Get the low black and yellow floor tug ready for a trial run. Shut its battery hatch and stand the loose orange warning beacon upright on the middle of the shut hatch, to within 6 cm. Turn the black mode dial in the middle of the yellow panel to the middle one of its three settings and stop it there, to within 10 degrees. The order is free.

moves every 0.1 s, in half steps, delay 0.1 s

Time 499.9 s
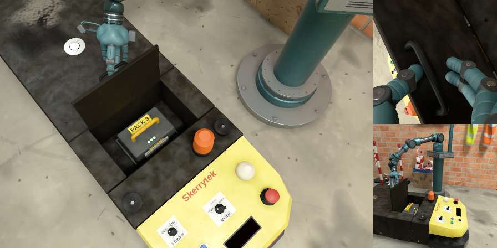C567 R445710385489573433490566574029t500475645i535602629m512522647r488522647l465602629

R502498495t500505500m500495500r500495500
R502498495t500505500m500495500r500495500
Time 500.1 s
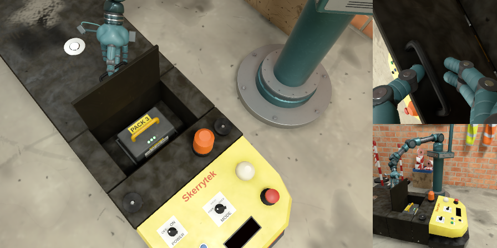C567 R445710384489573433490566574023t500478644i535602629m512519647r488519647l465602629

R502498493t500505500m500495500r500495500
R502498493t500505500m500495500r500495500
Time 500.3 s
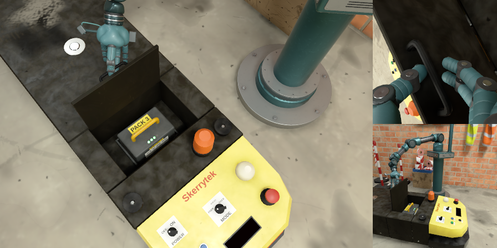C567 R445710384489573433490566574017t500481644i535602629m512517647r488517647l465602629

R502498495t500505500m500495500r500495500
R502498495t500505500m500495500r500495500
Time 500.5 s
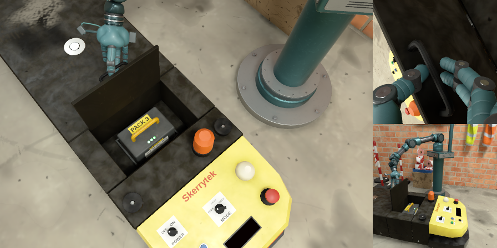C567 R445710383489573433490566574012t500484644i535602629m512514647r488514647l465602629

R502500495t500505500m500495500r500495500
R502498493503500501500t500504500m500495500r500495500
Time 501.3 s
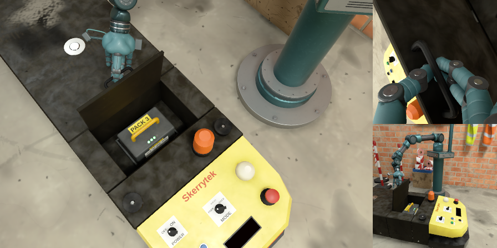C567 R451710376486577438485561578000t500492644i535602630m512508647r488506647l465602630

R569530426524496519500t500513493i500494505m500487494r500490495l500494505
R564540430524496519500t500514492i500494505m500487494r500488494l500494505
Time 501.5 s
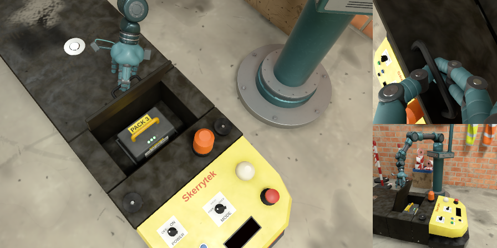C567 R458712369481581444481553583000t500493643i535598633m512505646r488504646l465598633

R564550432526496518500t500515491i500493505m500487493r500486493l500493505
R561560435525496516500i500493504l500493504
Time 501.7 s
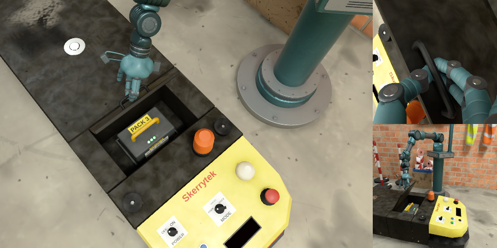C567 R464716362477584450476545586000t500493643i535595635m512505646r488505646l465595635

R556568439523496517500i500493504m500488494l500493504
R550578445523498515500i500493504l500493504
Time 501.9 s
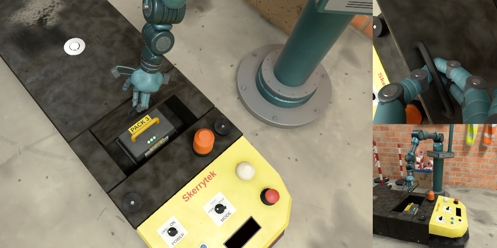C567 R469722356472586458472534589000t500492643i535590638m512504646r488505646l465590638

R546582451523498515500t500517490i500493504m500489495l500493504
R538584458521498516500i500493504m500490495l500493504
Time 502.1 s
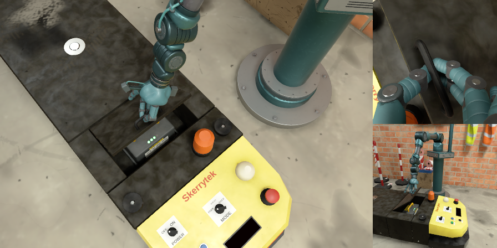C567 R474729350467587465468525592000t500491644i535587640m512503645r488505645l465587640

R530582466518498515500i500493503r500486494l500493503
R523574475515500512500
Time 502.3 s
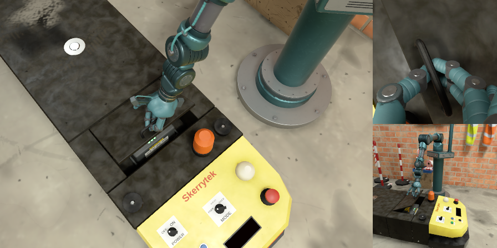C567 R478738346462588472466515593000t500490644i535583643m512503645r488505645l465583643

R515564482514502510500r500490496
R510552488512502508500t500519489r500493498
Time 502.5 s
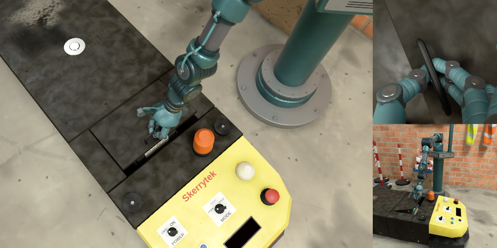C567 R480745344459588477464508593000t500491644i535578644m512503645r488501643l465578644

R507540491507500508500
R504528494502500506500
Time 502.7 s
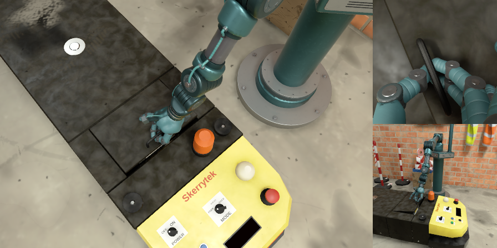C567 R481751343456588482464501593000t500491644i535578645m512503645r488501643l465580644

R503522497501502502500
R501518497498502501500
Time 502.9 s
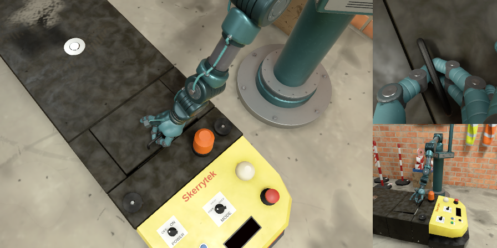C567 R482754342454587484464497593000t500491644i535578645m512503645r488501643l465581643

R502518499
R502518499r500494498
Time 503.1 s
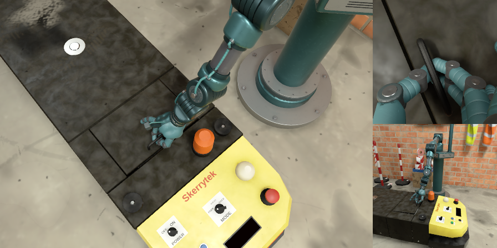C567 R482755342453587486464495593000t500491644i535578645m512503645r488501643l465581643

R502520499494502500500
R502524499
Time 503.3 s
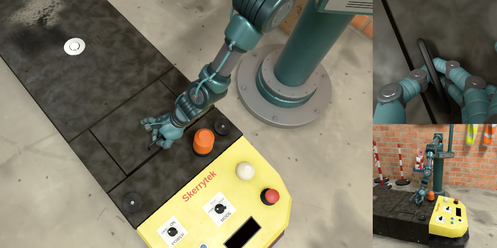C567 R482756342453587487464494593000t500491644i535578645m512503645r488501643l465582643

R502526499
R501522502
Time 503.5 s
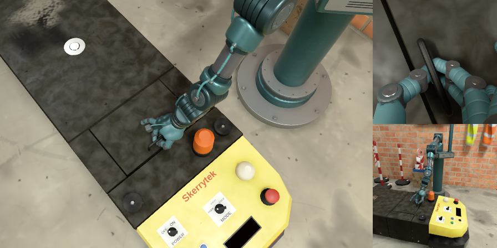C567 R482757341452587488464493593000t500492643i535578645m512503645r488502643l465582642

Rt500518489r500494499l500497502
Rt500517490m500488493r500490496
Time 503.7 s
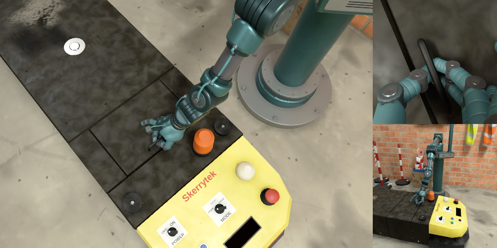C567 R482758341452587489464492593000t500492643i535578645m512503645r488502643l465583642

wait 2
R501514502t500509496m500494497r500495499l500497502
R501512502t500499500m500500501r500500501l500499500
R501510502m500501500r500501500
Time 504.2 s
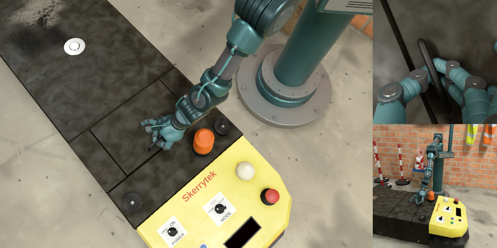C567 R482758341452587489464492593000t500492643i535578645m512503645r488501642l465584641

R501508502t500499500
Rm500501499r500502500
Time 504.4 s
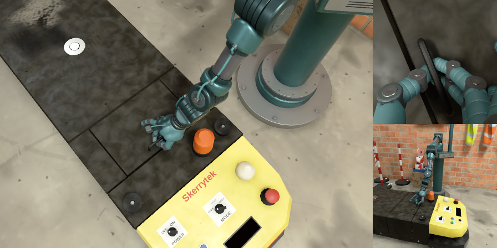C567 R482758341452587488464493593000t500491644i535578645m512504646r488502643l465585641

R500506504t500499500i500502499m500501500r500502501l500499501
R500504504t500495500i500503499m500505500r500507502
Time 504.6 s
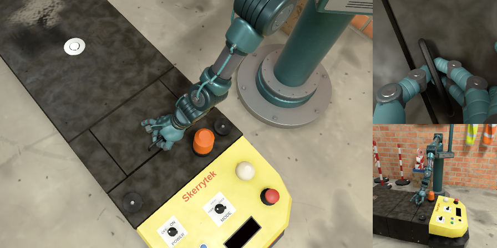C567 R482758341452587487464494593000t500490644i535578645m512505646r488503643l465586640

R500502504t500489500i500512494m500512500r500513503l500504498
Rt500484500i500514492m500515501r500516503l500512493
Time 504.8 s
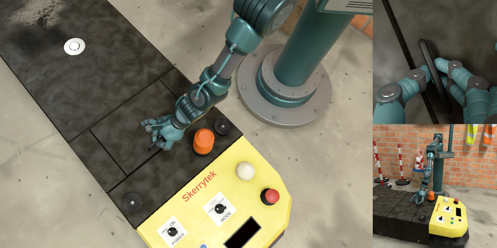C567 R482758341452587487464495593000t500489644i535579644m512507646r488504643l465587640

R500498504t500484500i500516490m500515501r500521503
R499476503496496500500t500486500i500514490m500513501r500525502l500513490
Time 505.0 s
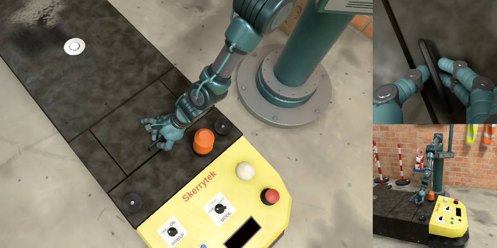C567 R482758341453587486464496593011t500483644i535587640m512515646r488511644l465591638

R501450502496492500500t500487500i500511492m500512500r500528501l500506494
R506420500496488501500t500487500m500512500r500516500l500503497
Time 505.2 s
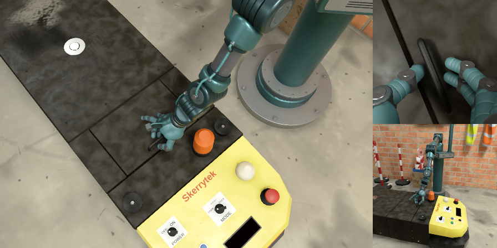C567 R482756342453587485463497593030t500475644i535596635m512523647r488524646l465599632

R518404502498484501500t500487500m500512500r500509500l500503497
R539402503498480501500t500487500i500501499m500512500r500505500
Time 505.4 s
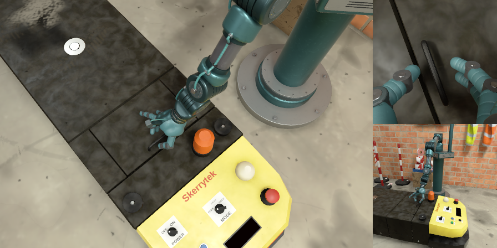C567 R483749342453586482460498592047t500469644i535601630m512529647r488538646l465599632

R562414505498478501500t500486500m500513500r500507500
R582430504498476501500t500486500m500513500r500510500
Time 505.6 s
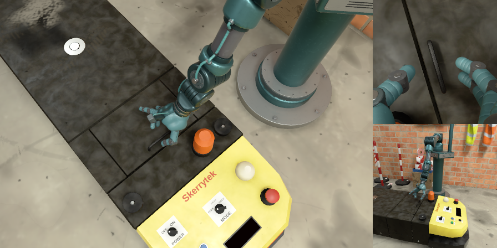C567 R486739342454586478454498589058t500463644i535602630m512536647r488541646l465600632

R591444505498476501500t500486500m500513500r500511500
R600456506497476499500t500486500m500512500r500512500
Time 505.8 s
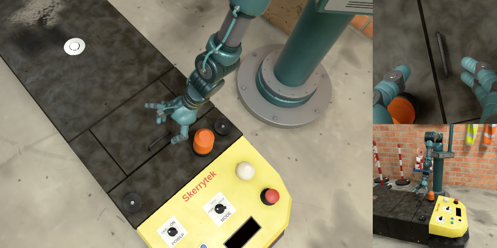C567 R494731342455585474447498585071t500456645i535602629m512544647r488545646l465600632

R605466506497478499500t500487500m500510500r500510500l500504496
R602474505498480501500r500506500
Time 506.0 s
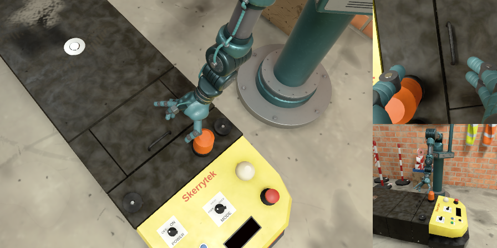C567 R504726343458585469440499580085t500449645i535602629m512551647r488552647l465600632

R595478503498480501500
R580484503498482501500
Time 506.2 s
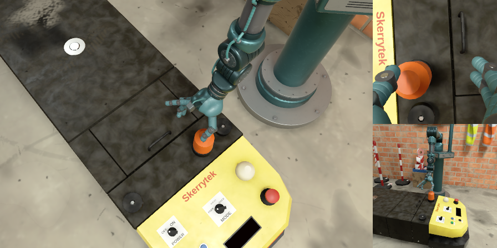C567 R515723343460585466434499575096t500443645i535602629m512556647r488557647l465600632

R558488502498488501500
R534494500
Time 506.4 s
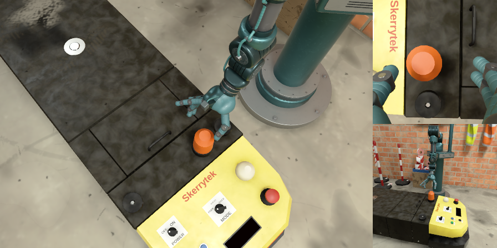C567 R523721344461584463430499571098t500441645i535602629m512557647r488558647l465600632

R513498500499498498500
hold
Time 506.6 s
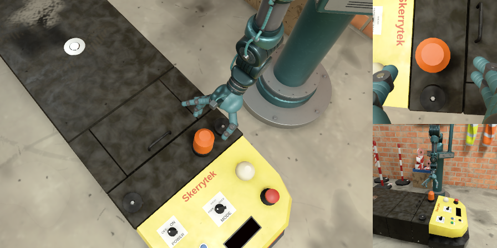C567 R527720343462584461428499569099t500440645i535602629m512557647r488558647l465600632

hold
R493522494t500503500m500499500r500498500l500503497
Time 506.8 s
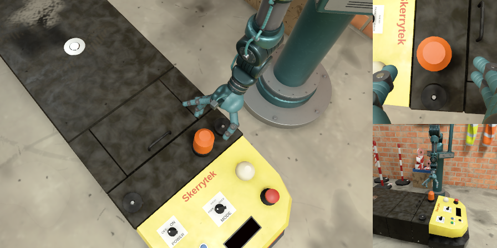C567 R528720343463584461428500569099t500440645i535602629m512557647r488558647l465600632

R487548488t500506500m500496500r500495500
R486568484
